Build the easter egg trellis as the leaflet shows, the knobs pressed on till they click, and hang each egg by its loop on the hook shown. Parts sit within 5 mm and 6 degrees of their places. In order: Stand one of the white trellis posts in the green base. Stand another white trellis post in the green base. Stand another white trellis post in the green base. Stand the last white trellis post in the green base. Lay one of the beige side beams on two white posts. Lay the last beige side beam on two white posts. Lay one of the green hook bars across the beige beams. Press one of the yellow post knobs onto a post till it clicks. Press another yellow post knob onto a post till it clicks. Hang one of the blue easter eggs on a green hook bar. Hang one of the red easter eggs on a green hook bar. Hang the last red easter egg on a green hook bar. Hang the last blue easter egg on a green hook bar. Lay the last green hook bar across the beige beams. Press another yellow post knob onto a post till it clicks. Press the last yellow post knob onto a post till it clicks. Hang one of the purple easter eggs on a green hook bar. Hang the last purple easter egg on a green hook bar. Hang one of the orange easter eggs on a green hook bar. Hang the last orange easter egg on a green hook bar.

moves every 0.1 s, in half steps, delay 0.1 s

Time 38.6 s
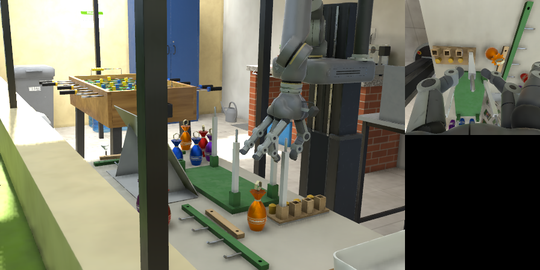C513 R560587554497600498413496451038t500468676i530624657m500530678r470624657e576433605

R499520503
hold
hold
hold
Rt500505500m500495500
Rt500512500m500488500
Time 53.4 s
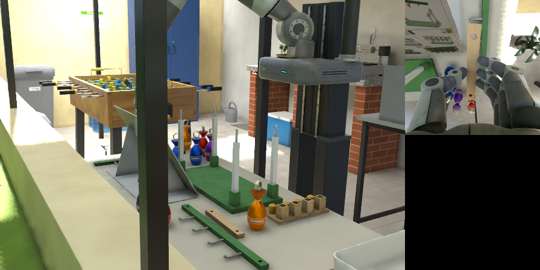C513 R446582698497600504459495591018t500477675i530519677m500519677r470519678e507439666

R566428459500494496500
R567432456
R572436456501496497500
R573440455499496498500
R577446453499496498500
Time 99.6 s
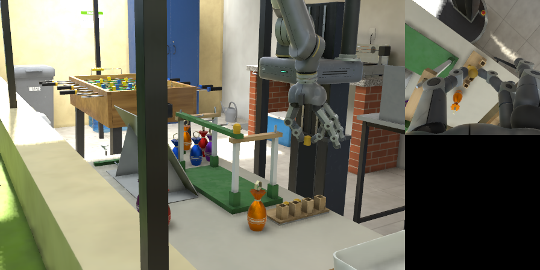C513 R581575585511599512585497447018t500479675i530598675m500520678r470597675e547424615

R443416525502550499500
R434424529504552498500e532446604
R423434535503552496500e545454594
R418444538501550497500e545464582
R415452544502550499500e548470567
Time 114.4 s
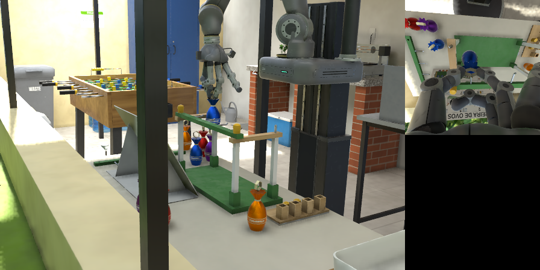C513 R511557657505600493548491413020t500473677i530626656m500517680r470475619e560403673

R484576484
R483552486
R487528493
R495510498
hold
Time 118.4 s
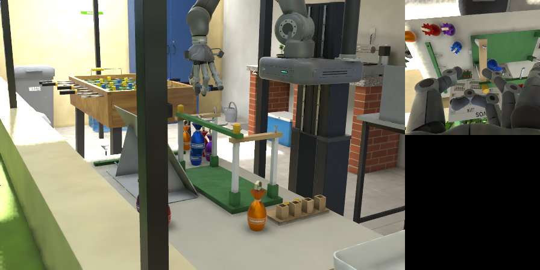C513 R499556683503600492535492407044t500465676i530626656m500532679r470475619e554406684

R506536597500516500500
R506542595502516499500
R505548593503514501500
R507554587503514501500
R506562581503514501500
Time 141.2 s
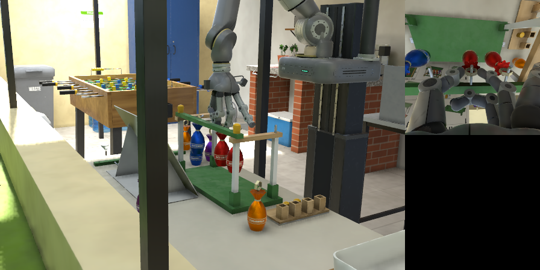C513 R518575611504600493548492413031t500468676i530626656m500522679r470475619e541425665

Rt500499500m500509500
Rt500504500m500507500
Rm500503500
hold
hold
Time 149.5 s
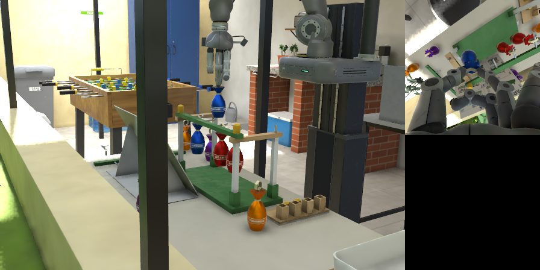C513 R517544654500600492499492400020t500474676i530626656m500518680r470475619e580403683

R526576447498448501500
R513582449498454501500
R495578453500466500500
R478568460500480500500
R473548472498490501500
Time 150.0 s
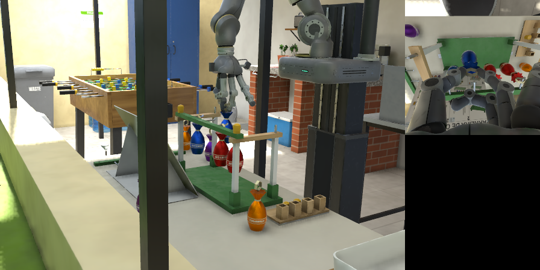C513 R522566640504600493544492411020t500474676i530626656m500518680r470475619e556413681

R478528485499496503500
R488510495
hold
hold
R500500500
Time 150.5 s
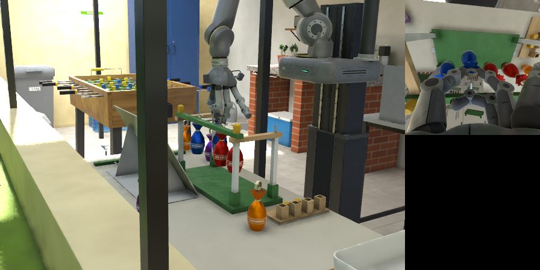C513 R517573636504600493549492413020t500474676i530626656m500518680r470475619e547419678

R499500498
R488498491
R477498483
R469498481
R467500482
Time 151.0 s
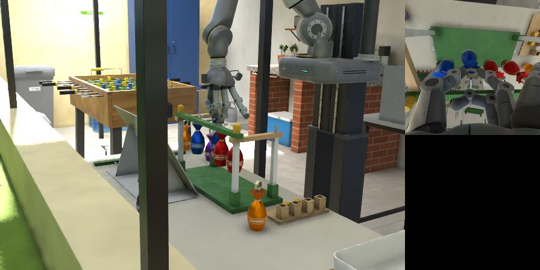C513 R515573634504600493549492413020t500474676i530626656m500518680r470475619e546420677

R471502484
R477506487
R484512493
R496516497
hold
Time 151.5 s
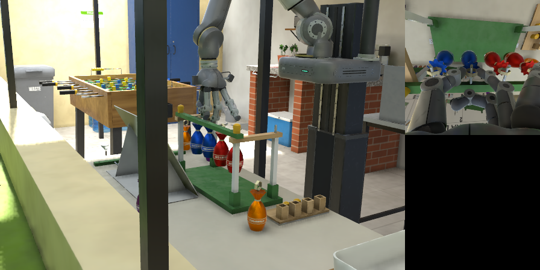C513 R508575630504600493549492413020t500474676i530626656m500518680r470475619e541423675

R500502500
hold
hold
Rt500489500m500509500
Rt500485499m500507499
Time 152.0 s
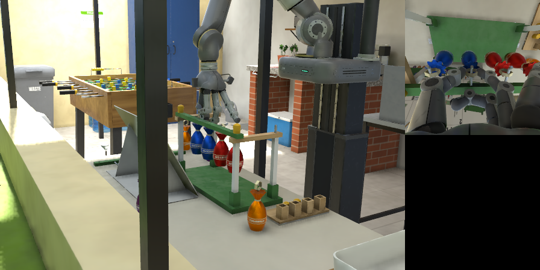C513 R507576630504600493549492413020t500474676i530626656m500518680r470475619e540424675

hold
Rm500508499
Rt500500501m500509499
Rt500504501m500507500
Rt500504500m500504500
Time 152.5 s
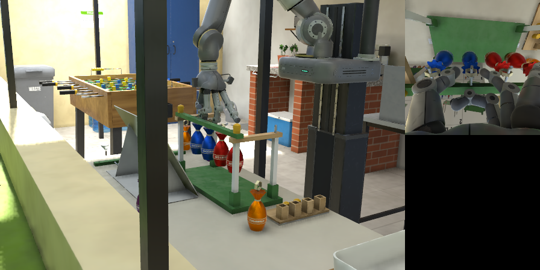C513 R507576630504600493549492413045t500461676i530626656m500529678r470475619e540424675

Rt500503500m500501500
hold
hold
R500472500
R500446500
R501440502
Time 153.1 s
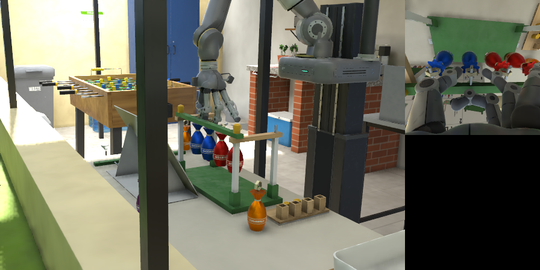C513 R507574630504600493549492413044t500465676i530626656m500532678r470475619e542423676

R501452502
R499474498
hold
R500500500
hold
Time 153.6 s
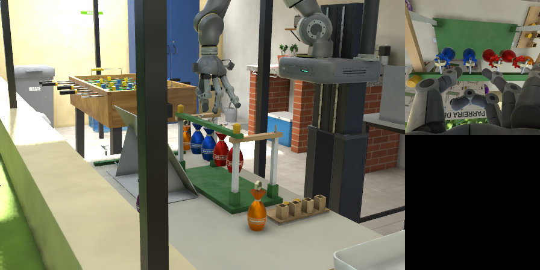C513 R507563630504600493549492413044t500465676i530626656m500532678r470475619e549417678

Ri500501499m500501500r500500501
Rt500492503i500497503m500509502r500505518
Rt500474506i500490509m500527505r500527548
Rt500456503i500479516m500538503r500576561
Rt500452497i500473517m500545498r500608538
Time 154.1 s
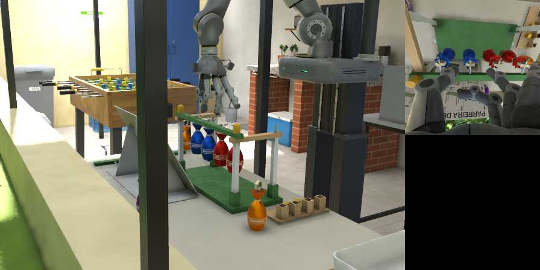C513 R507563630504600493549492413076t500450681i530620661m500550683r470488654e549418678

Rt500464494i500479512m500533495
Rt500483496i500488506m500519495
Rt500492497i500492503r500517495
Rt500495498m500503499
R500496500t500501499i500492501m500496500r500498499
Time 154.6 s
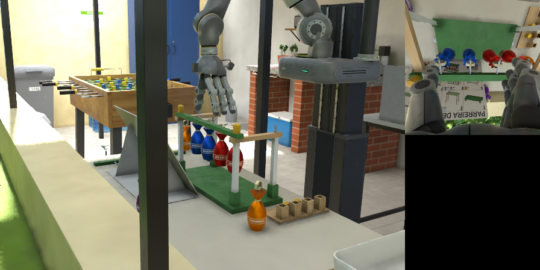C513 R507563630504600493549492413152t500410677i530593677m500590678r470589679e549418678

R498478501t500510499i500487500m500488500r500489499
R496458505500502500500t500511500i500488500m500488500r500489500
R482442521500508500500t500510500i500488500m500490500r500489500
R465434540500518500500t500508500i500488500m500489500r500488500
R448450558499534498500t500507500i500488500m500489500r500489500
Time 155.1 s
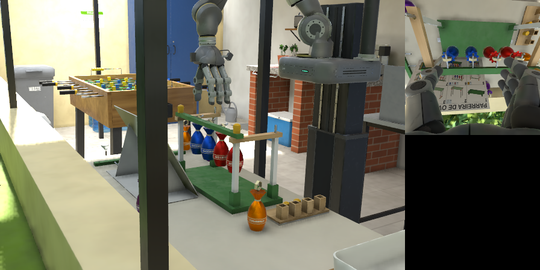C513 R504553633503600493545493411131t500421677i530575678m500575679r470575678e554414680

R440474569499546498500t500506499i500488500m500489500r500489500
R442498568502554499500t500506499i500488500m500489500r500488500
R445514562502558499500t500507499i500488500m500489500r500488500
R450524555500560500500t500509500i500488500m500489500r500488500
R454530553501560502500t500510500i500488500m500489500r500488500
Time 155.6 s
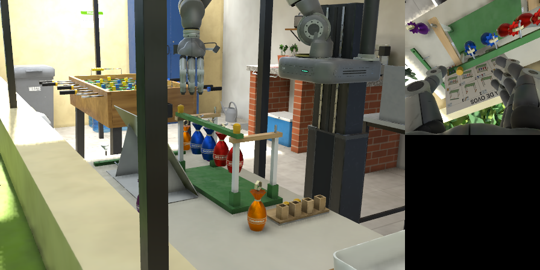C513 R489550650500600492498492400104t500431676i530556678m500558678r470557678e556413685

R458536553503560501500t500510500i500488500m500489500r500488500
R459538550503560501500t500511500i500488500m500488500r500488500e466524505
R458540548501560502500t500511500i500488500m500488500r500488500
R458544548501560502500t500511500i500489500m500488500r500488500
R461544546501558502500t500511500i500495500m500494500r500495500
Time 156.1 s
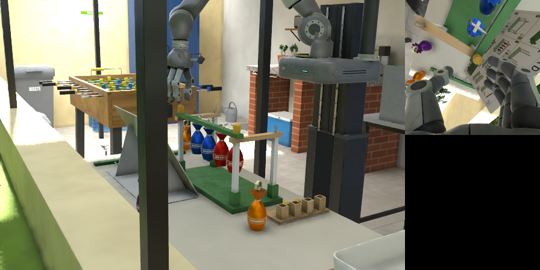C513 R477560665497600494442493419072t500445676i530538678m500540679r470539678e547420687

R462546544500558500500t500512500i500496500m500494500r500495500
R461546544500560500500t500512500
R461548544503560501500t500512500r500498500
R462548544503558501500t500503499i500497499m500497499r500498499
R461548542501558502500t500509498i500494499m500494499r500494499
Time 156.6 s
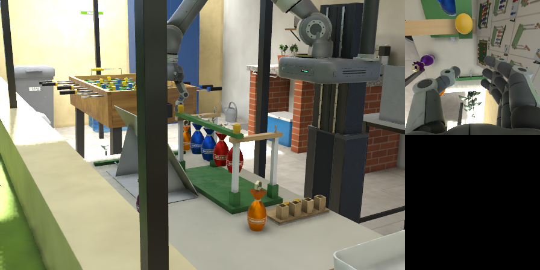C513 R465575679495600498405495469048t500462676i530532678m500533678r470532678e533432684

R462548544501560502500t500503500i500499500m500499500r500499500
R462550544500560500500t500509499i500498500m500497500r500497500
R464550543500558500500t500500501i500503501m500503501r500503501
R463550541501558502500m500502500r500503500
R463552541501560502500
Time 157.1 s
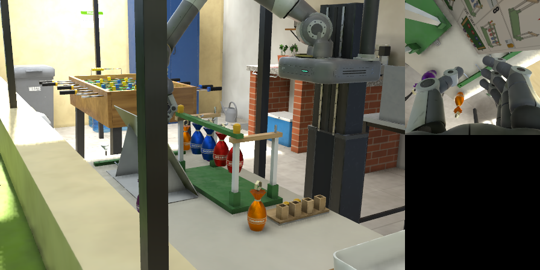C513 R455587690496600501402496521040t500467676i530531678m500531678r470530678e524443683

R464552543500560500500m500501500
R464552543500558500500
R462556544501558502500
R459562545501556502500
R456568549501550502500
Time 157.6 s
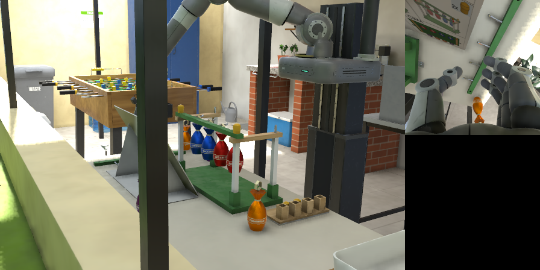C513 R443605703498600503434496575043t500465676i530532678m500532678r470533678e513467682

R458568548501538502500
R464564543499524503500
R475550530499512503500
R485534518501504502500
R493516508
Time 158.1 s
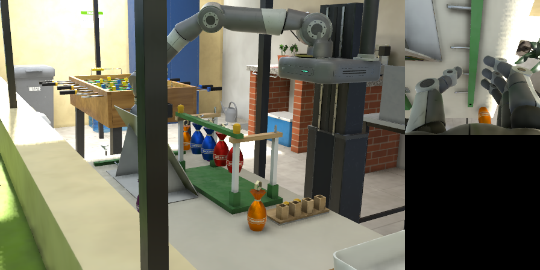C513 R435619712499600503451497587043t500465676i530532678m500532678r470533678e509486686

hold
hold
hold
R499524498
R500546500
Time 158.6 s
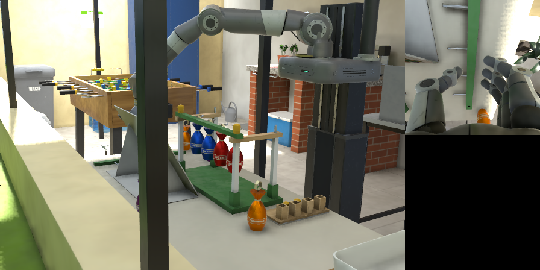C513 R434621713498600504451496587043t500465676i530532678m500532678r470533678e508489686

R503550501
R500538500
R499522498
R500508500
hold
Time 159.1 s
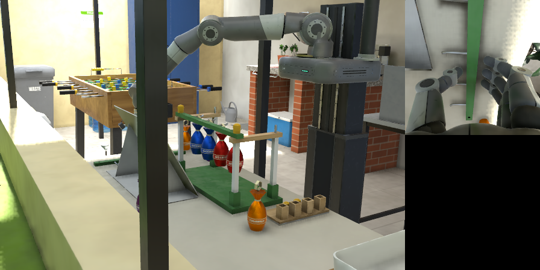C513 R434631713498600504451496587043t500466676i530532678m500532678r470533678e508499687

hold
Rt500509500i500491500m500491500r500492500
Rt500512500i500487500m500488500r500489500
Rt500512500i500487500m500487500r500489500
Rt500511500i500494500m500494500r500490500
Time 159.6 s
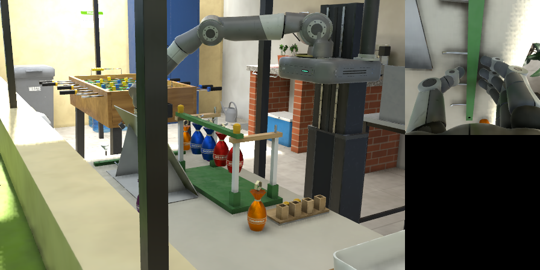C513 R435631713498600503451496587028t500472676i530523679m500523678r470525678e508499688

Rt500506500m500495500r500495500
Rt500501499i500498499m500498499r500501500
Rt500509496i500493497m500494497r500497498
Rt500518493i500489496m500490496r500492497
R501492502t500522491i500488496m500488496r500490497
R501470502t500524490i500488496m500487496r500489496
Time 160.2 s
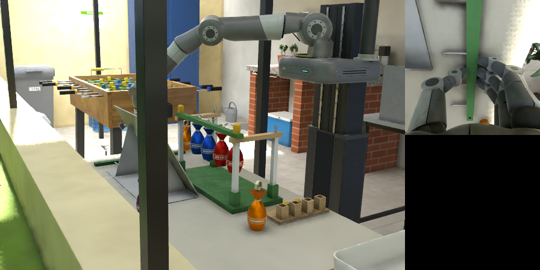C513 R435631713498600503451496587019t500476676i530518678m500519678r470519677e508499688

R502440504i500487496
R509414509
R519402517t500522490
R530402525
R540406531499496498500t500521491i500489496m500488496r500490497
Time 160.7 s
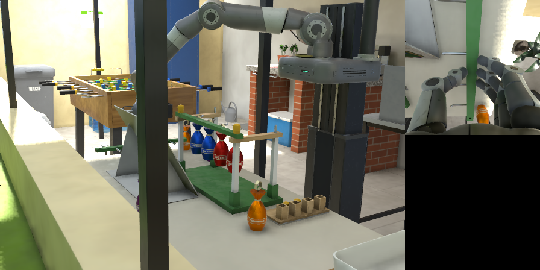C513 R437613715497600504451495587018t500477675i530518678m500518678r470519677e510481687

R550412532499492498500
R558418530499486498500
R565420526501480497500
R570422516501476497500
R575426504499470498500
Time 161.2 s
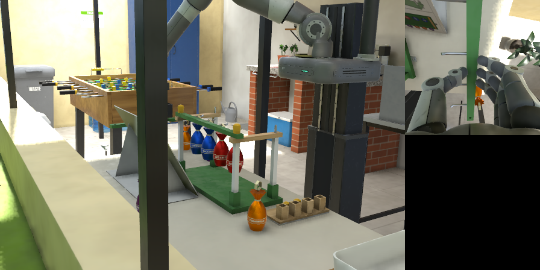C513 R451590723496600504442495581018t500477675i530518678m500519678r470519678e519453690

R576430488499466498500t500520492
R573432471499466498500
R570434457501466497500
R567438447501466497500
R565442439500466496500
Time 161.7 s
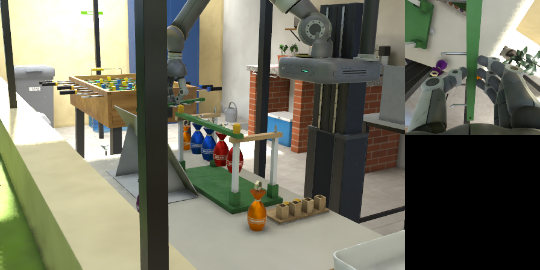C513 R471570718495600503420494560018t500477675i530518678m500519678r470519678e536429690

R561446432498466496500t500519492m500489496r500490496
R558450427499466498500
R557454425501466497500
R555458422500464496500m500488496
R554460420498464496500
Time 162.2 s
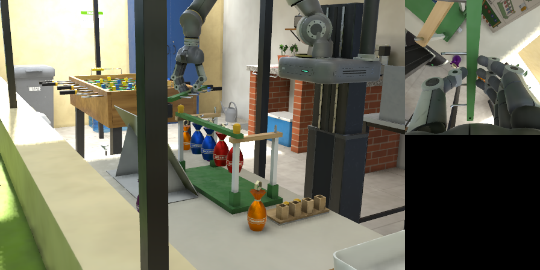C513 R488556699495600502405494531018t500477675i530518678m500519678r470519677e556413683

R555464417499466498500
R556468415499466498500
R557474412499466498500
R556480415499466498500
R557486416499466498500
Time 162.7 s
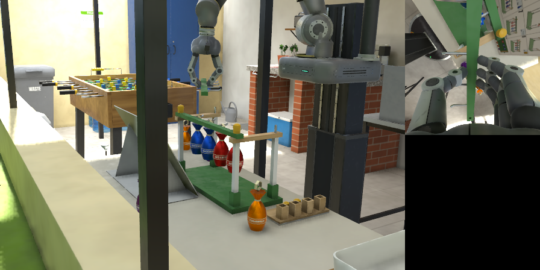C513 R503547676495600500400495498018t500477675i530518678m500519678r470519677e573405677

R560494414499466498500
R560504414499466498500
R559514417499468498500
R561524421499472498500
R562534425499476498500
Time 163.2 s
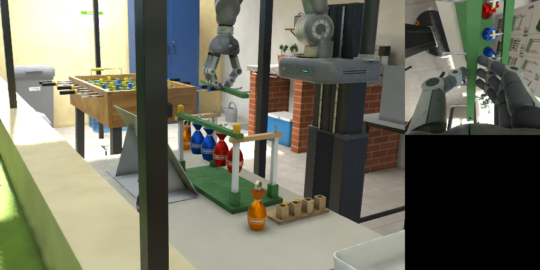C513 R522547650496600499407496463018t500477675i530518678m500519678r470519677e584402672

R559544433499482498500
R551552443497488499500
R539548458497494499500
R523540476
R510526490
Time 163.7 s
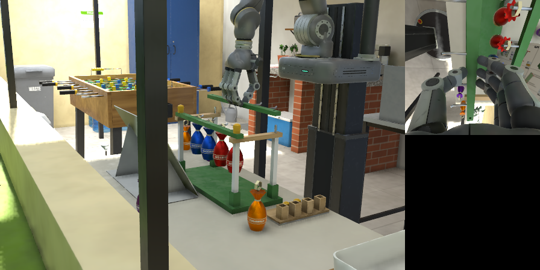C513 R535559636497600498413496452018t500477675i530518678m500519678r470519677e578404666

R504510498
hold
hold
hold
R500498500499500503500
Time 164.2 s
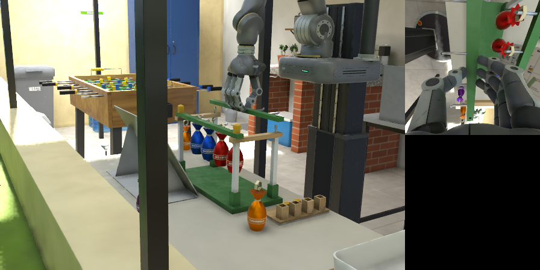C513 R536562634497600498412496452018t500477675i530518678m500519678r470519677e575406664

R501498502498502505500
R501498502
hold
hold
hold
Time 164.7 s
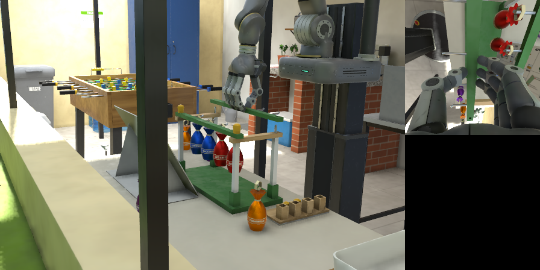C513 R536562634494600497412493453018t500477675i530518678m500519678r470519677e576405664

R500504500
R500508500
R499512498500502500500
R500516500
R500522500
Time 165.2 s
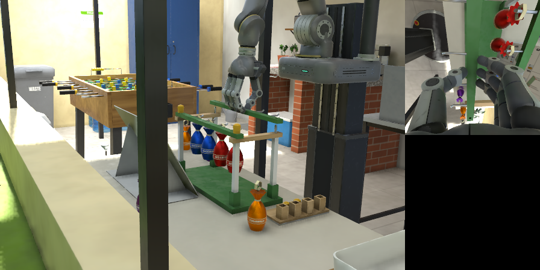C513 R536564634494600497412494453018t500477675i530518678m500519678r470519677e574406663

R500528500
R500530500
R500528500
R500516500
hold
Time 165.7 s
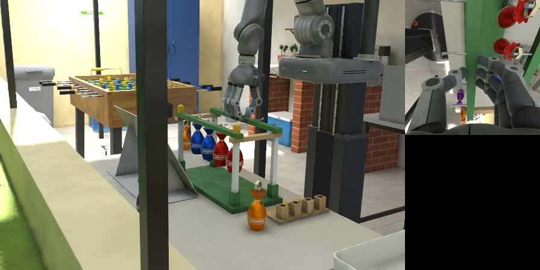C513 R536571634495600497412494454018t500477675i530518678m500519678r470519677e567410657

hold
hold
Rt500515495i500491497m500491497r500492498
R501502502t500505498i500497499m500497499r500497499
Rt500499500i500501500m500501500r500501500
R500502500t500498500i500502500m500502500r500502500
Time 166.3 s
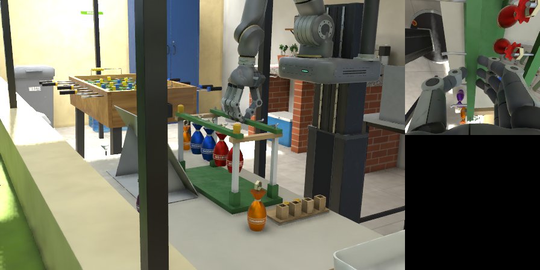C513 R536572634494600497412493454019t500477675i530518678m500519678r470520678e567410657

Rt500497500i500503500m500503500r500503500
Rt500497500i500503500m500503500r500503500
hold
Rt500499500i500504500m500504500r500502500
Rr500502500
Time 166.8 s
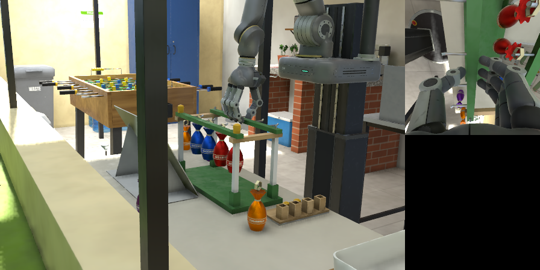C513 R536572634494600497412494453027t500473676i530523678m500523678r470524678e566410657

hold
hold
hold
R500480500t500493500i500507499m500507499r500507500
R500464500e527480533
R501474502i500506500m500505500r500506500
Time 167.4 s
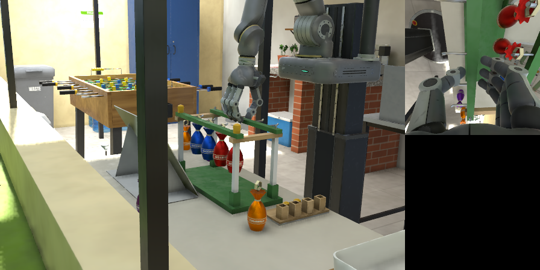C513 R536570634494600497412494454032t500472676i530527678m500527678r470527678e568409658

Rt500497500
hold
hold
Rt500499500i500501500m500501500r500501500
Rt500491503i500513503m500509502r500512503
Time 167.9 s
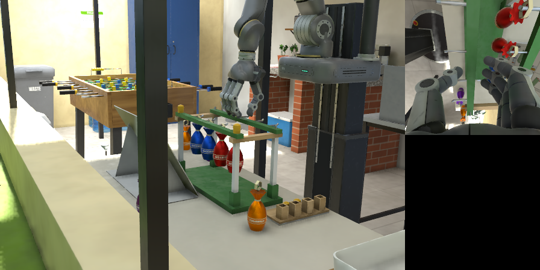C513 R536567634494600497412494454043t500466676i530532678m500532678r470532678e570407661

Rt500472506i500540504m500527505r500538504
Rt500454503i500574489m500540503r500574490
Rt500451497i500567483m500547497r500568483
Rt500468495i500550477m500533495r500550477
Rt500484496i500522486
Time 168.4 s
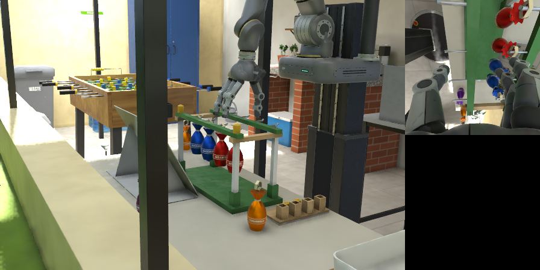C513 R536567634494600497412494454123t500426681i530599674m500573682r470599674e570407661

Rt500490497i500512490r500513490
Rt500495498
R500498500t500502499m500496500
R500488500t500511500m500488500
R502478499t500511500
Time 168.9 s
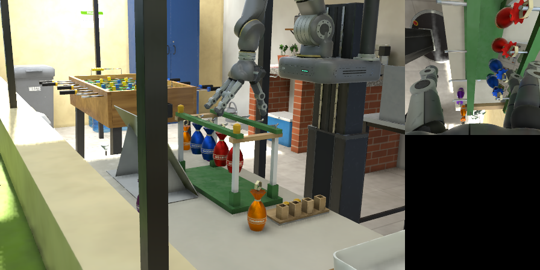C513 R536567634494600497412494454152t500409676i530620661m500589678r470625657e570407661

R505468493t500510499m500490499
R508460482t500508499m500490499
R513460465t500507499m500489499
R518462454500502500500t500506500m500488500
R522468449500504500500t500507500m500487500
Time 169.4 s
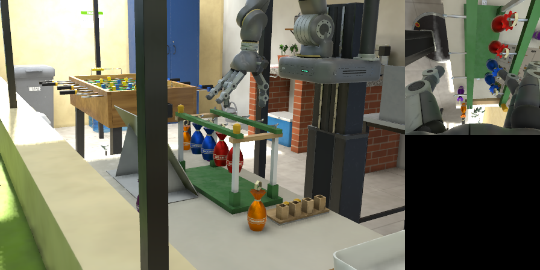C513 R538558630494600497412493454122t500424676i530620661m500570678r470625657e580404665

R525474445499504498500t500507500m500487501
R526478443501506497500t500508499m500487500
R526482443501506497500t500509500m500488500
R527486442499506498500t500509500m500488500
R530492442500508500500t500510500m500488500
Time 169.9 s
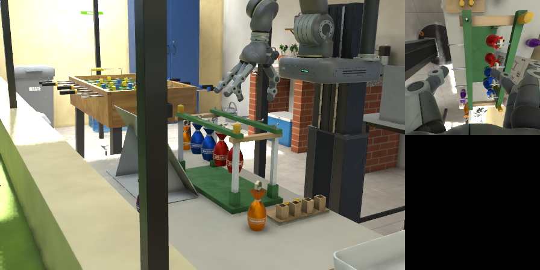C513 R545551615495600498409494458092t500435676i530620661m500550678r470625657e586403663

R532496441500508500500t500510500m500488500
R532502441499506498500t500510500m500488500
R533508443499506498500t500510500m500488500
R533512443499508498500t500511500m500489500
R534518445500508500500t500512500m500495500
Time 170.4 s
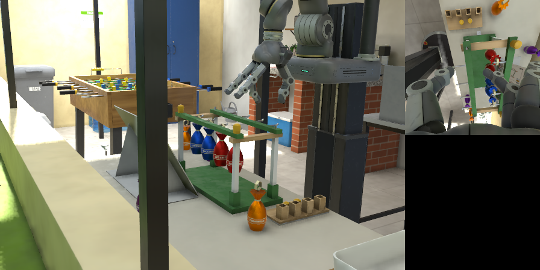C513 R553550599495600498407495465061t500448676i530620661m500532678r470625657e584404656

R534522449500508500500t500512500m500496500
R533526452497506499500t500512500
R533530452497506499500t500512500
R532534455499508498500t500505500i500504496m500499500
R531540458499508498500t500506498i500503497m500489497r500498502
